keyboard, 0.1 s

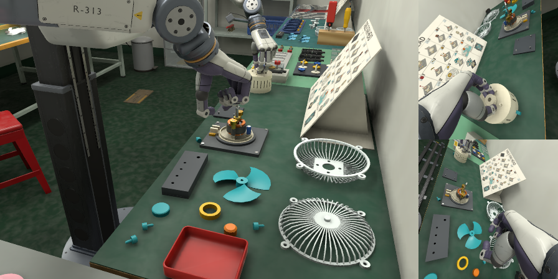R 20 267 586, 0 100 0, 75 0 66, 11, tips 18 28 107, 18 66 108, 6 43 74, -10 40 66, -21 39 60. L 185 376 1232, 0 100 0, -36 0 93, 19, tips 15 -26 124, 24 -60 126, 7 -61 125, -10 -43 56, -22 -41 51. Base. Camera 459, 0 48 88, 100 0 0

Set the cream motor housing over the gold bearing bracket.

L> a4 r8 s12 q1 x15
